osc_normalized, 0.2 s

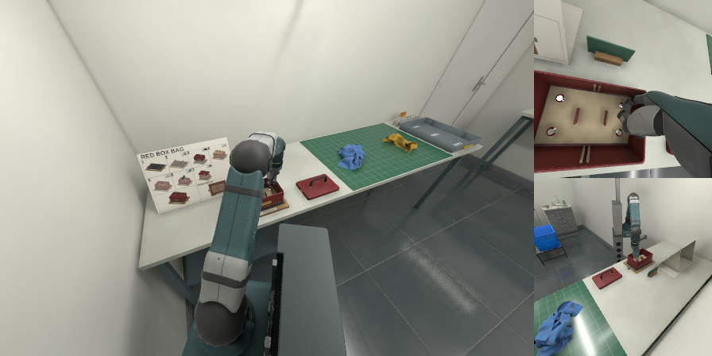R 9 -546 93, 5 58 -81, -7 -81 -58, 0, tips 33 78 95, 28 109 122, 5 41 64. Base. Head -83 41. Camera -50 91 723, 9 -75 -66, -99 -12 0

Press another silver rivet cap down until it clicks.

[-0.001, 0.009, -0.023, 0.000, 0.000, 0.000, 1.00, 0.000, 0.000, 0.000, 0.000, 0.000, 0.000, 0.000, 0.000, 0.000, 0.000, 0.000, 0.000, 0.000, 0.000]
